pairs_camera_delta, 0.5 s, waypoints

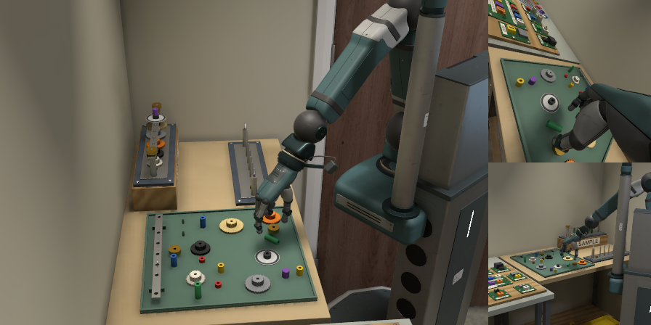R 65 139 1338, 0 87 49, -82 29 -50, 37, tips 15 12 125, 15 84 125, 6 44 75. Base. Camera 1641, 0 -87 -49

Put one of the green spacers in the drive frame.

position x=+0 y=+0 z=+0 grip=-22 thumb thumb_x=+0 thumb_y=+14 thumb_z=+0 index index_x=+0 index_y=-16 index_z=+0 middle middle_x=+0 middle_y=+0 middle_z=+0
